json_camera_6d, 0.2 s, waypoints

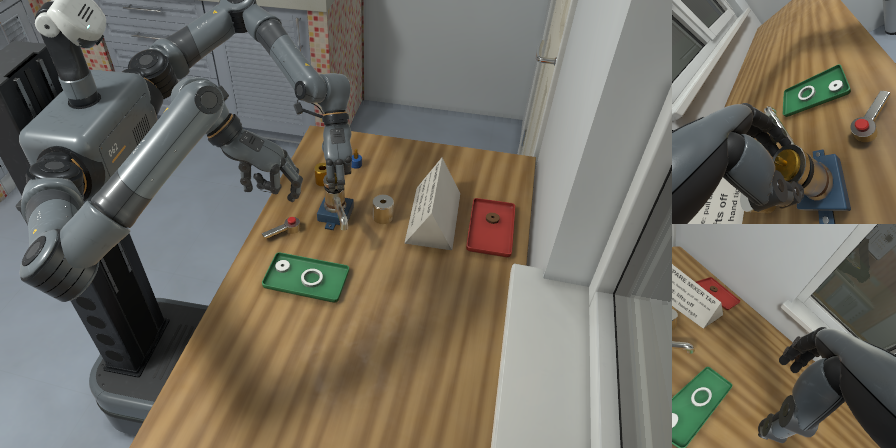R -125 -68 1113, 4 72 70, 97 13 -19, 72, tips 17 2 124, 28 91 125, 6 91 125, -13 40 67. L -4 -116 1486, 4 71 70, -13 -69 71, 45, tips 16 -15 124, 26 -77 125, 6 -76 125, -13 -41 58. Base. Camera 1077, -4 -72 -70
{"right": {"position": [-0.125, -0.068, 1.113], "rotation": [0.225, -0.685, 0.693, 0.974, 0.130, -0.187], "gripper": 0.072, "thumb": [0.017, 0.002, 0.124], "index": [0.028, 0.091, 0.125], "middle": [0.006, 0.091, 0.125], "ring": [-0.013, 0.040, 0.067]}, "left": {"position": [-0.004, -0.116, 1.486], "rotation": [-0.991, 0.118, -0.065, -0.129, -0.690, 0.712], "gripper": 0.045, "thumb": [0.016, -0.015, 0.124], "index": [0.026, -0.077, 0.125], "middle": [0.006, -0.076, 0.125], "ring": [-0.013, -0.041, 0.058]}, "base": [0.000, 0.000, 0.000]}

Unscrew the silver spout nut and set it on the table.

{"right": {"position": [-0.124, -0.068, 1.114], "rotation": [0.225, -0.685, 0.693, 0.974, 0.130, -0.187], "gripper": 0.073, "thumb": [0.017, 0.002, 0.124], "index": [0.027, 0.091, 0.125], "middle": [0.006, 0.091, 0.125], "ring": [-0.013, 0.040, 0.066]}, "left": {"position": [-0.004, -0.115, 1.486], "rotation": [-0.781, 0.454, -0.428, -0.623, -0.532, 0.573], "gripper": 0.030, "thumb": [0.019, -0.038, 0.120], "index": [0.025, -0.065, 0.123], "middle": [0.006, -0.066, 0.122], "ring": [-0.013, -0.041, 0.058]}, "base": [0.000, 0.000, 0.000]}
